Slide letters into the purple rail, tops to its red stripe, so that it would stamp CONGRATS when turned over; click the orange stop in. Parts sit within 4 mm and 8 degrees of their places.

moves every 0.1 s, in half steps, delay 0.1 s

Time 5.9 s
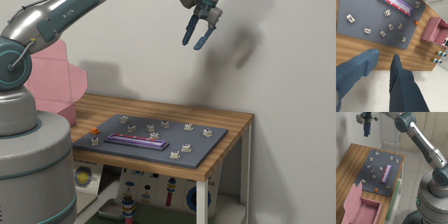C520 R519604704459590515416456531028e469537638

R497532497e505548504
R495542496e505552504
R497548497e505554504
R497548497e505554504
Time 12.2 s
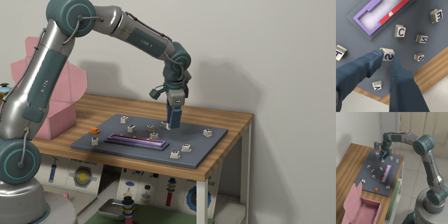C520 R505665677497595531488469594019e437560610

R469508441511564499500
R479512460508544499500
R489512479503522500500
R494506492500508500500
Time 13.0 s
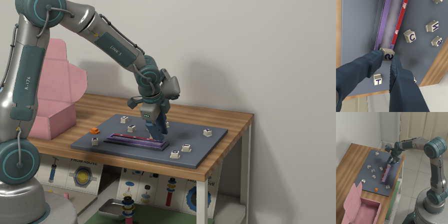C520 R498668664516592536537460584019e423553600

R497510500496498502500
R497512500
R498510499
R497506497
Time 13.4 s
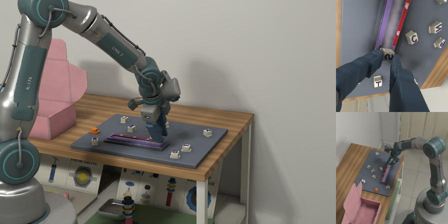C520 R498671664515593535536462585019e425553601

R498504499
R500502500
R499502502
R497500500504500498500
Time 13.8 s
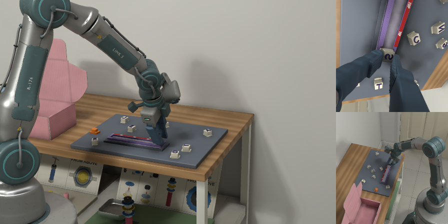C520 R498672665515593535536462585019e426554602

R497500497508500497500
R497500495510500495500
R498502496510500495500
R497502497
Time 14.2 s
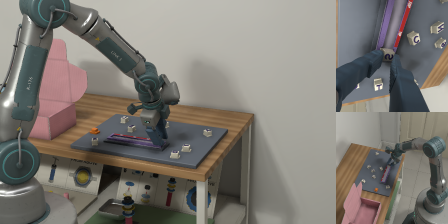C520 R498673664517590540535457583019e425553601

R497500497504500498500
R497500497
hold
hold
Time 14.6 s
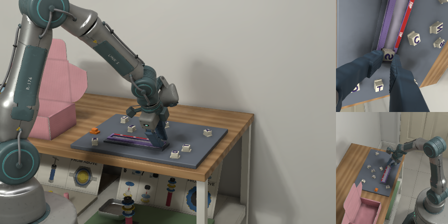C520 R498673664518589542535454582019e425553600

R496498499
R492498501
R483498504
R478498507
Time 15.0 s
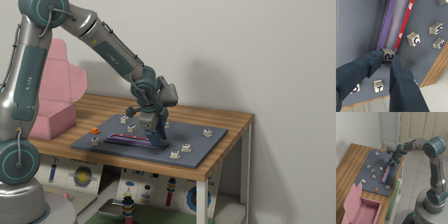C520 R497673665518589542535454582019e425553600

R475498507
R476500509
R483500504
R492500501500500500505
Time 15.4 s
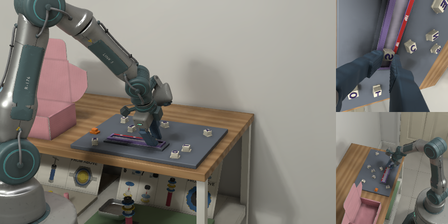C520 R492673667519589542535454582019e422552600

hold
hold
R494502498
hold
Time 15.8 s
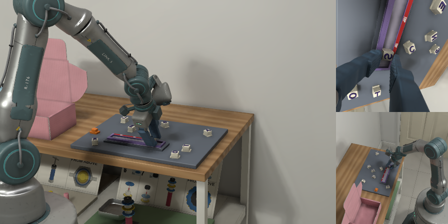C520 R492673667519589542535454582022e422552600

R496500499
R497496497
hold
hold
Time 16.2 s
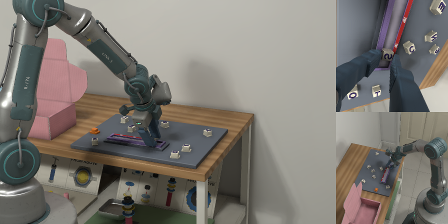C520 R492673667518589542535454582024e422552600

hold
R498490499
R498480499
R498464499498498499500
R501456498496494499504
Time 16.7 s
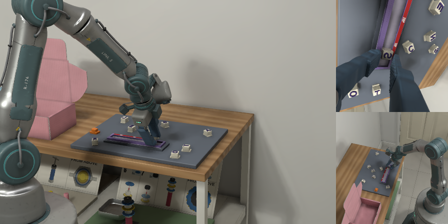C520 R492671667518589542535454582024e420552599

R508466497493478499500
R518482492487458499500
R530494487480434498500
R539498483479416497500
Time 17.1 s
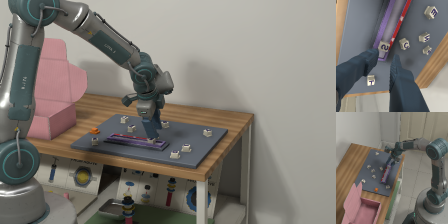C520 R494665666513591539520459589028e421552598

R543500482482406500500
R544500480486402504500
R544498480493400508500
R543498479501400511500
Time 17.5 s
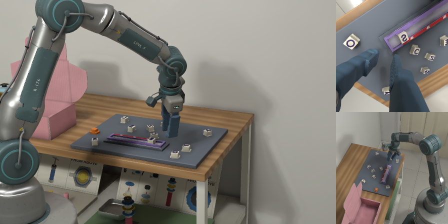C520 R505665662487596525451472583028e441561607

R540502479507404514500
R537506482508412515500
R527514487508434512500
R516520490508458509500
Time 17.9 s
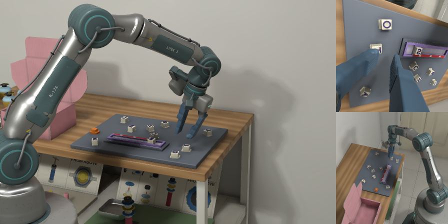C520 R513665658467593513415464540028e455570611

R505516494505478504500
R501508498502492501500
R497502500
hold
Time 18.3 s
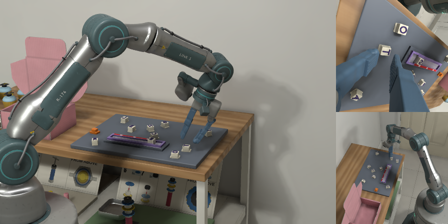C520 R515669657460591509411459520028e461576614

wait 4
R498496499
hold
R498498499
hold
